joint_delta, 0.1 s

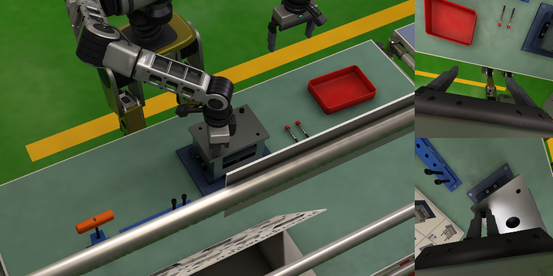R joints 116 20 -125 75 -59 74 162, 526 -127 1069, 0 0 -100, -88 47 0, 12. L joints 120 57 -104 117 -70 93 -127, 371 224 1131, 0 0 -100, -11 -99 0, 110. Torso joints 477. Base. Camera 1295 -699 2374, -49 35 -80, 56 83 2

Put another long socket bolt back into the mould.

R491504512497488506412515 L500500500500500500500501
